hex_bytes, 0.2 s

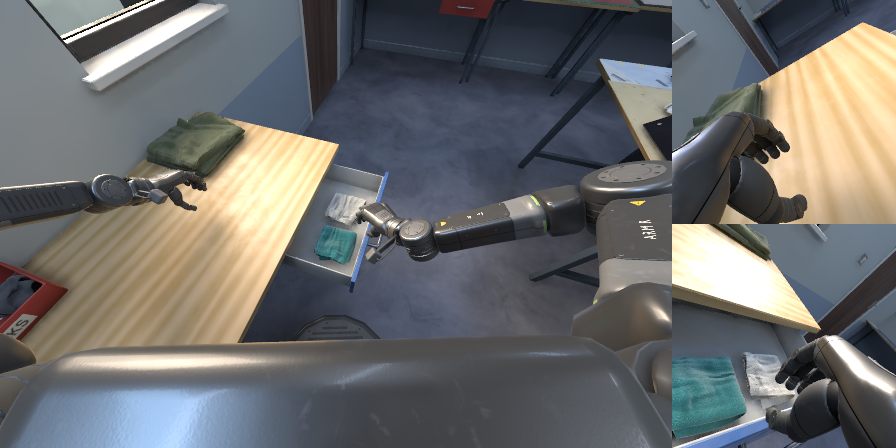R 90 589 348, -14 96 25, -48 -28 83, 29, tips 15 25 125, 21 69 126, 4 69 125, -13 69 122, -27 71 109. L -418 536 420, 15 98 15, -18 17 -97, 52, tips 15 -13 124, 21 -80 125, 4 -80 125, -13 -80 121, -27 -83 109. Base. Head -1 58. Camera 1425, 0 85 52, 100 0 0

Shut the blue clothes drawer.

72E7BF8257BC88968FB46800800800800800800800800800800800800800800800800800800800800800747800800800800800800800800800800800800800800800800800800800800
